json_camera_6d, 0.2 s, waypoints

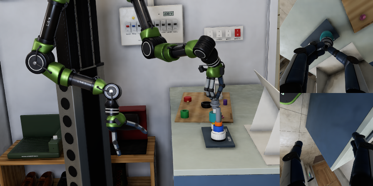R -37 213 1636, 60 78 17, 75 -62 23, 126, tips 0 -75 146, 12 74 147, -12 74 147. L 329 14 1631, 5 97 25, 77 -20 60, 6, tips 0 12 144, 12 -13 146, -12 -10 145. Base. Camera 1500, -5 -97 -26
{"right": {"position": [-0.037, 0.213, 1.636], "rotation": [-0.283, 0.010, 0.959, 0.751, -0.619, 0.228], "gripper": 0.126, "thumb": [0.000, -0.075, 0.146], "index": [0.012, 0.074, 0.147], "middle": [-0.012, 0.074, 0.147]}, "left": {"position": [0.329, 0.014, 1.631], "rotation": [-0.635, -0.162, 0.755, 0.770, -0.202, 0.605], "gripper": 0.006, "thumb": [0.000, 0.012, 0.144], "index": [0.012, -0.013, 0.146], "middle": [-0.012, -0.010, 0.145]}, "base": [0.000, 0.000, 0.000]}

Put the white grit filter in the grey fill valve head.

{"right": {"position": [-0.037, 0.213, 1.636], "rotation": [-0.283, 0.010, 0.959, 0.751, -0.619, 0.228], "gripper": 0.126, "thumb": [0.000, -0.075, 0.146], "index": [0.012, 0.074, 0.147], "middle": [-0.012, 0.074, 0.147]}, "left": {"position": [0.329, 0.014, 1.631], "rotation": [-0.635, -0.163, 0.755, 0.770, -0.202, 0.605], "gripper": 0.025, "thumb": [0.000, 0.026, 0.145], "index": [0.012, -0.026, 0.146], "middle": [-0.012, -0.025, 0.147]}, "base": [0.000, 0.000, 0.000]}
